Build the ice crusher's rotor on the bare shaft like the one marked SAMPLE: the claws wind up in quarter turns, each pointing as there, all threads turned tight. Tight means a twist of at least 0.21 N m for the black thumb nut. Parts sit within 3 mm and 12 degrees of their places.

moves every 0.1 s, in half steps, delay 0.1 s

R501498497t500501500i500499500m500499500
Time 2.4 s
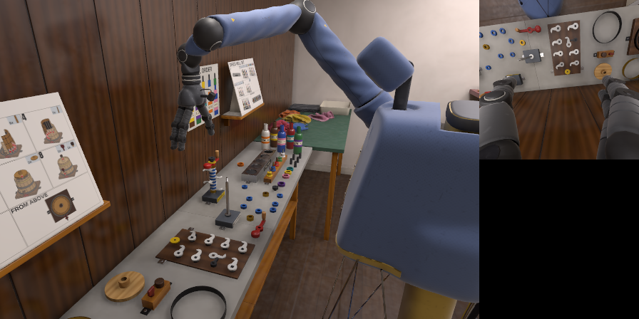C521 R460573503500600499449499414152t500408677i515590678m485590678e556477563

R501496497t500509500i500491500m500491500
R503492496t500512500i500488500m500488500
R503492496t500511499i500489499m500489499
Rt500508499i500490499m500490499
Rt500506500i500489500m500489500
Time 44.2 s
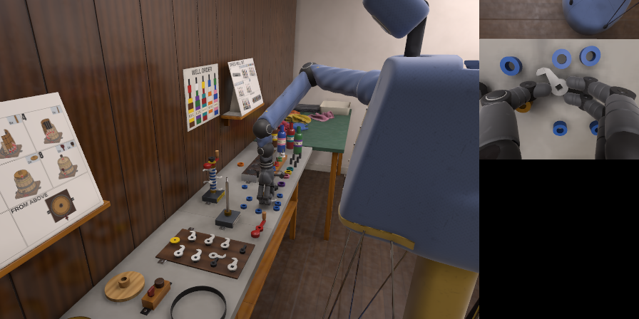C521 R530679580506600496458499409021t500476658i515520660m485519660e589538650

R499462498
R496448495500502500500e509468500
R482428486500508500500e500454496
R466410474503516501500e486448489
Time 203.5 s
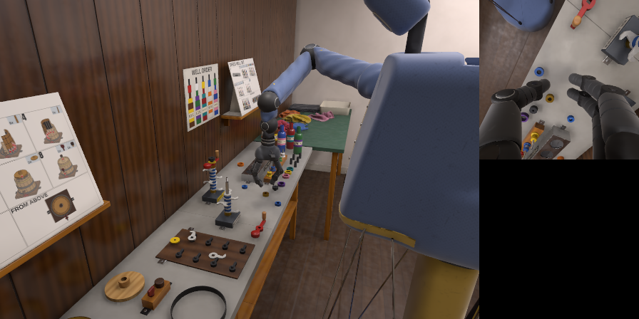C521 R529649570498600500401498486032t500472676i515527678m485527678e587517647

R571566520500496500500e557550526
R549556510
R524544504
R506528499
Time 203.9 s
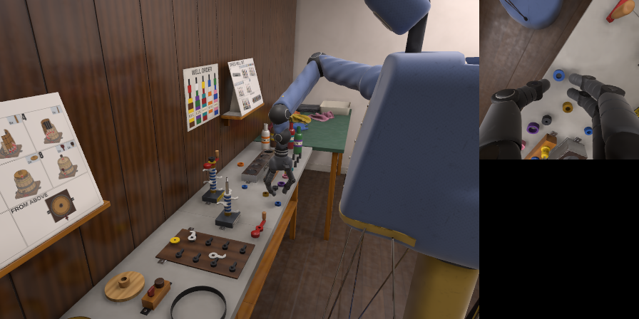C521 R542663574498600500401498484032t500472676i515527678m485526678e598526652

hold
R501500497
hold
hold
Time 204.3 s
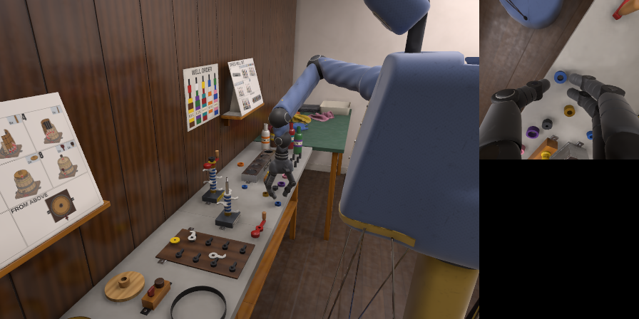C521 R542666574498600500401498484032t500472676i515527678m485526678e598529653

hold
hold
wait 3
R499508498500490500500
R499520498500478500500
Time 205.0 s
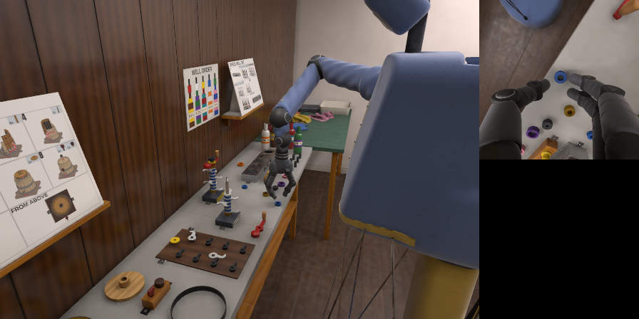C521 R542666574498600500401498483032t500472676i515527678m485526678e598529653

R499530498500476500500
R499530498500480500500
R499526498500488500500e495516498
R500522496e501514502
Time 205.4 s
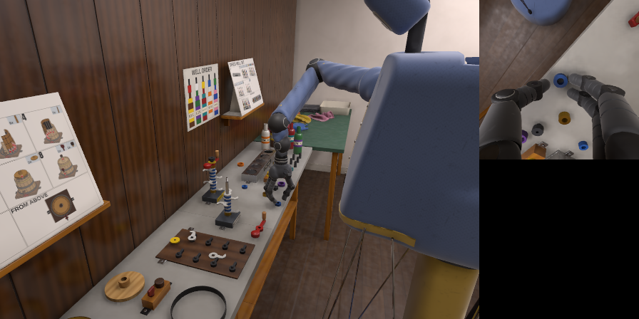C521 R542672575498600499405498468032t500472676i515527678m485527678e597534653

R500520496e506526504
R501516497e512534506
R502510499
hold
